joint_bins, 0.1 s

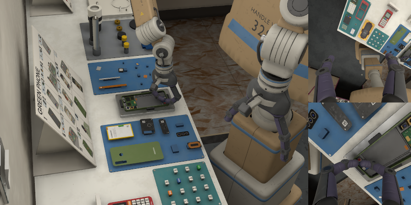R joints 45 67 -104 121 -40 -35 -161, 147 -337 18, -3 11 -99, 28 -95 -11, 3, tips 0 -11 129, 0 9 130. L joints 129 10 -107 89 -82 38 -104, 386 135 416, 0 0 -100, 0 -100 0, 126, tips 0 75 146, 0 -74 147. Torso joints 597. Base. Camera 1002 404 1096, -53 -49 -69, -72 69 6

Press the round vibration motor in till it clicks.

127 137 129 128 132 132 130 46 128 126 128 128 130 128 128 128 128 128 128 128 128 255 128 128 128 128 128 128 128 128 128 128
